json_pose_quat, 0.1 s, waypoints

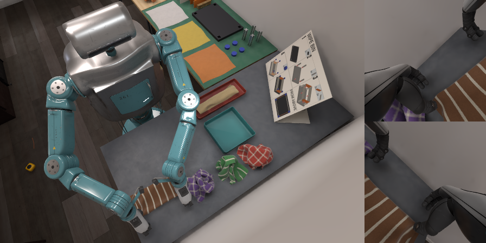R 649 -226 808, -16 0 -99, 99 1 -16, 44, tips 15 17 124, 21 76 126, 4 76 125. L 649 -28 807, -16 0 -99, -99 -1 16, 45, tips 15 -17 124, 21 -77 126, 4 -76 126. Base. Camera 757 -40 1781, -40 19 -90, 51 86 -5
{"right": {"position": [0.649, -0.226, 0.808], "rotation": [0.057, -0.702, -0.708, 0.055], "gripper": 0.044, "thumb": [0.015, 0.017, 0.124], "index": [0.021, 0.076, 0.126], "middle": [0.004, 0.076, 0.125]}, "left": {"position": [0.649, -0.028, 0.807], "rotation": [0.057, 0.708, -0.702, -0.057], "gripper": 0.045, "thumb": [0.015, -0.017, 0.124], "index": [0.021, -0.077, 0.126], "middle": [0.004, -0.076, 0.126]}, "base": [0.000, 0.000, 0.000]}

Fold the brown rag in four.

{"right": {"position": [0.633, -0.229, 0.840], "rotation": [0.021, -0.704, -0.709, 0.020], "thumb": [0.015, 0.016, 0.124], "index": [0.021, 0.077, 0.126], "middle": [0.004, 0.077, 0.125]}, "left": {"position": [0.632, -0.030, 0.839], "rotation": [0.021, 0.710, -0.704, -0.021], "thumb": [0.015, -0.016, 0.124], "middle": [0.004, -0.077, 0.125]}}
